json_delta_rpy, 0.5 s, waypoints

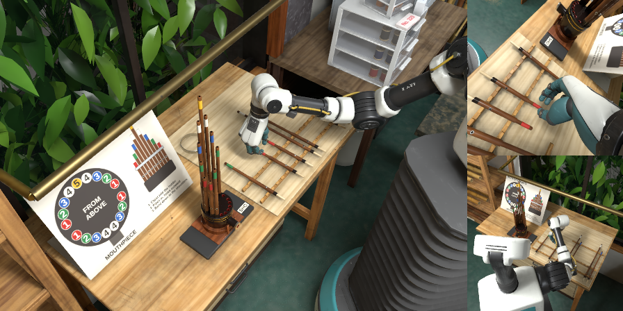R 465 -379 70, -30 -25 -92, 69 60 -39, 14, tips 15 32 124, 24 61 125, 6 61 125, -10 40 66, -21 39 59. Base. Camera 737 535 1136, -13 -64 -76, -98 19 0

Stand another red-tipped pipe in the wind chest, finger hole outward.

{"arm": {"position": {"x": -4.6, "y": -5.9, "z": -41.3}, "rotation": {"roll": -0.4, "pitch": 0.1, "yaw": 0.0}, "thumb": {"thumb_x": 0.1, "thumb_y": -0.1, "thumb_z": 0.0}, "middle": {"middle_x": 0.0, "middle_y": 0.0, "middle_z": -0.3}, "ring": {"ring_x": -0.1, "ring_y": 0.0, "ring_z": -0.5}, "little": {"little_x": 0.3, "little_y": 0.0, "little_z": 0.0}}, "base": {"forward": -0.1, "left": -0.1, "turn_left": 0.0}}
